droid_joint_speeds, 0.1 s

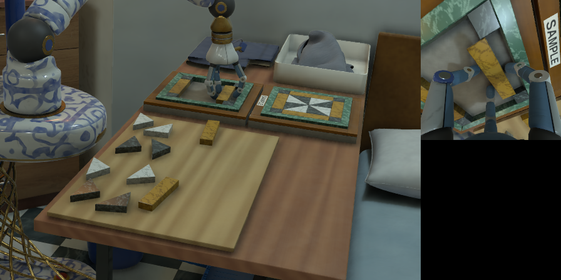R joints -79 57 -60 86 51 62 69, 467 362 37, 9 0 -100, 52 -85 5, 50, tips 0 -31 146, 33 19 146, -27 14 145. Torso joints 466. Base. Camera 831 -1498 723, -19 90 -40, 97 24 7

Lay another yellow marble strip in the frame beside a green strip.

[0.00, 0.00, 0.00, 0.00, 0.00, 0.00, 0.00, 0.56, 0.000, -0.018, 0.001, -0.008, -0.009, 0.000, 0.000, 0.000, 0.000, 0.000, 0.000, 0.000, 0.00]
